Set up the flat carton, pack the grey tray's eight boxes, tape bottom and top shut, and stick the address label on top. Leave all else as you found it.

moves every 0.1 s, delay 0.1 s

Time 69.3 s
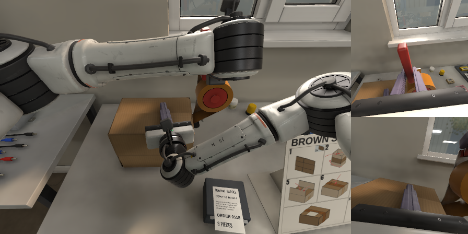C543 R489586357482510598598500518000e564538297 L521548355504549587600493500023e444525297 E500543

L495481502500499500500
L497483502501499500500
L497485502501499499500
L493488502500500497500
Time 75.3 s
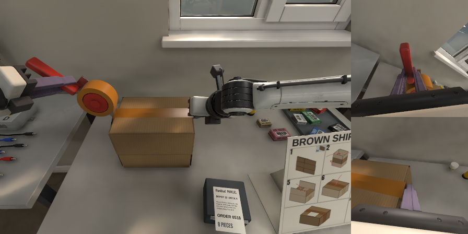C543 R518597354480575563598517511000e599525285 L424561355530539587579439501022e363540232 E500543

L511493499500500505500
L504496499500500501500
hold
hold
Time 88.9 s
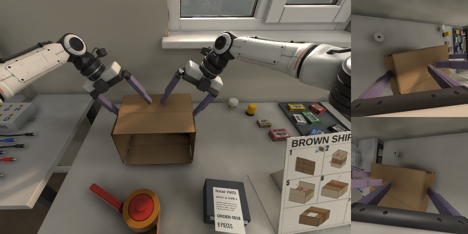C543 R503599363449586499586551501127e569530296 L463599362551586501586449501125e407541289 E500543

R504507499 L496507499
R514493499 L486493499501500498500
R523478500502500501500 L476479499502500499500
R524463500503500501500 L475464498503500499500e481482492
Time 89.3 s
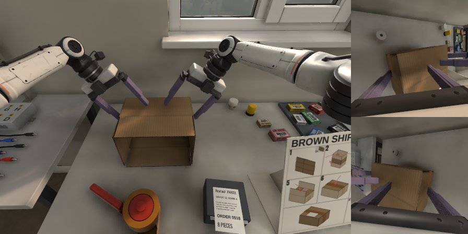C543 R508596363447585501585553502125e575530295 L458596362553585502585447500124e404541288 E500543

R521456499503500501500 L475462494506500500479
R518457497504500501500 L471474489512500501500
R515462497506500500500 L466489484517499502460
R513466497507500500500 L464499480521499502460
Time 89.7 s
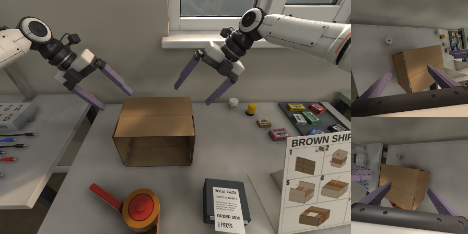C543 R517577363447584507585553505125e586520291 L445584358551584517586450492121e386537276 E500543

R512469496507500500500e521481487 L466504476524500502460
R509479497505500500500 L474511473525499504461
R505487499503500500500 L483516470526497505500
R502495500 L492518470525496505500
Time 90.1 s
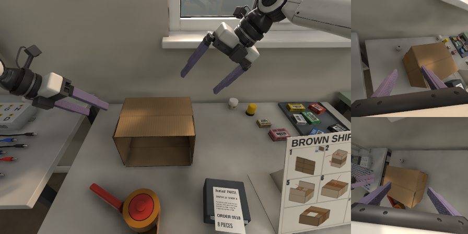C543 R521567362447584514585552510125e593515287 L433589347545574550589461477084e367540247 E500543

R501498500 L497516473522496505500
L500514477518497504500
L500511481515498503500
L500509485512499502500
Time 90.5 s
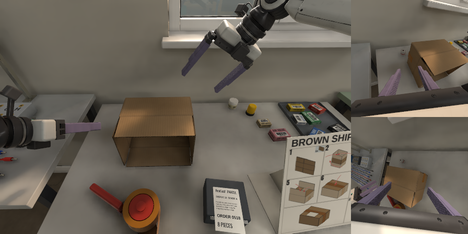C543 R521567362447584514585552510125e593514286 L431595335537558573593476472060e363538229 E500543

L499508487511499502500
L499508488510498503500
L502508489509497503500
L504508489509496502500
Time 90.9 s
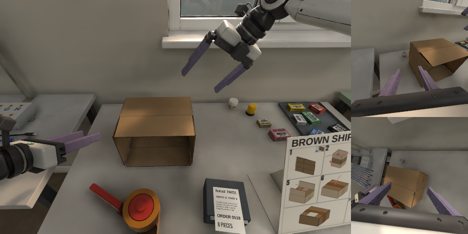C543 R521567362447584514585552510125e593515286 L432599330532548582595483473060e362537225 E500543

L508508489511495502500
L513509489513493503500
L518510487516491504500
L522511485518490504500e514545535
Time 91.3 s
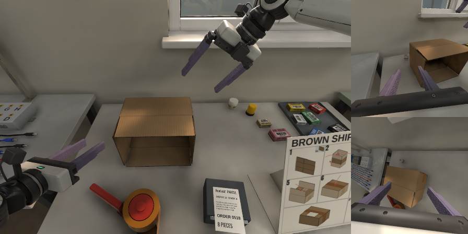C543 R521567362447584514585552510125e593515286 L438604324520531593598493481060e364546231 E500543

L526511485521488504500
L527509488522486503500
L525507493518487502500
L520503498513490502500
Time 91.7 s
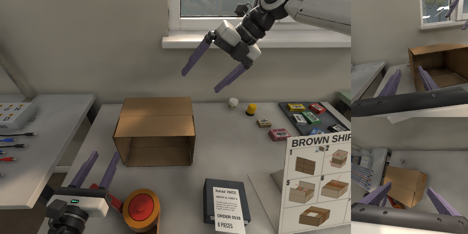C543 R521567362447584514585552510125e593514286 L450607319502503600600500498060e378573246 E500543

L511501500
hold
L499500500500500500500
hold
R503500499501500499495 L499500502
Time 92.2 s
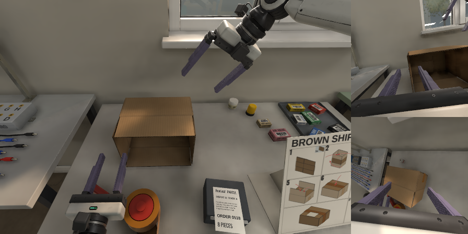C543 R521567362447584514585552510125e593515286 L451608319499500600600500501060e383579248 E500543

R512498497501501496500 L499500508
R525495494501502492483 L500500517
R542493491502503487500e516482485 L500500529
R555491489503503483481e519478480 L500500539
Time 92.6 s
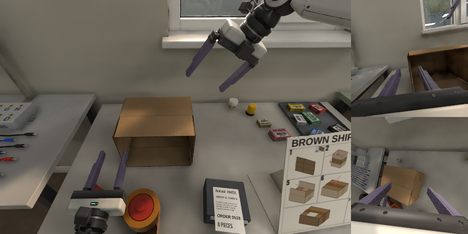C543 R529565360455588517589544509108e598510282 L451608325499500600600500501060e383578250 E500543

R560490487503504482500e519479478 L500499547
R560490486503504481488e517481478 L499500550
R560489486503504481500e515483479 L499500549
R555489487502504482496e513487481 L499500542
